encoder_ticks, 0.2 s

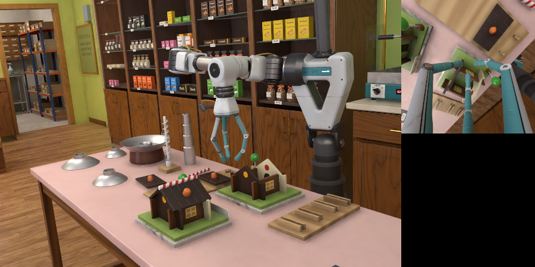R joints 110 43 -98 122 100 -86 -89, 515 -118 123, -1 1 -100, -97 23 1, 33, tips 0 -23 200, 20 12 199, -19 11 200. Torso joints 276. Base. Camera 1569 654 502, -75 -63 -22, -63 77 -8
3305,2541,929,3440,3190,1072,1034,33,0,-23,200,20,12,199,-19,11,200,276,0,0,2048

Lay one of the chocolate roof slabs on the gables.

3287,2646,906,3514,3150,1074,983,33,0,-23,200,20,12,200,-18,11,199,278,0,0,2048
